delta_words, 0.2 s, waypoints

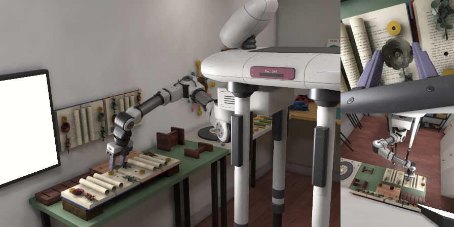R -264 597 1471, -26 94 22, 65 0 76, 46. Base. Camera 723, -1 25 97, 100 5 0

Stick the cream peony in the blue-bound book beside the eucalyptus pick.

R left 1 down 15 away 1 close 3 B500500500
